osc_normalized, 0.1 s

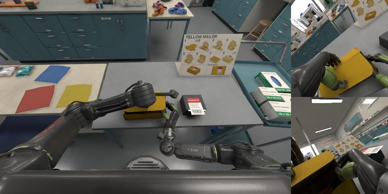R 419 -106 904, 91 38 -16, 41 -81 42, 1, tips 18 42 122, 21 61 125, 4 54 124, -12 53 120, -27 57 110. L 408 -6 972, 4 1 -100, -100 -4 -4, 62, tips 15 -8 124, 21 -86 125, 4 -85 125, -12 -86 121, -28 -88 109. Base. Head 0 54. Camera 94 -1 1430, 59 0 -81, 0 -100 0

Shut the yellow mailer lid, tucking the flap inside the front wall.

[-0.003, -0.004, 0.007, 0.004, 0.019, 0.023, 0.93, 0.005, 0.007, -0.005, 0.001, -0.010, 0.000, 0.000, -0.006, 0.000, 0.000, -0.007, 0.001, 0.000, -0.011, 0.000, 0.000, 0.000, 0.000, 0.000, 0.000, 0.000, -0.30, 0.000, 0.000, 0.000, 0.000, 0.000, 0.000, 0.000, 0.000, 0.000, 0.000, 0.000, 0.000, 0.000, 0.000, 0.000, 0.000, 0.000, 0.000, 0.000, 0.000]
